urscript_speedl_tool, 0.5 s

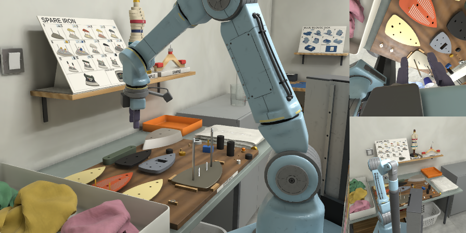R -115 257 1054, -5 98 17, -34 -18 92, 38. Base. Camera 513, 0 22 98, 100 0 0

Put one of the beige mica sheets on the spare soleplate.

speedl(in_tool([0.092, 0.112, 0.232, -0.59, 0.21, -0.57]), a=5)
rq_move(168)
set_base([0.000, 0.000, 0.000])
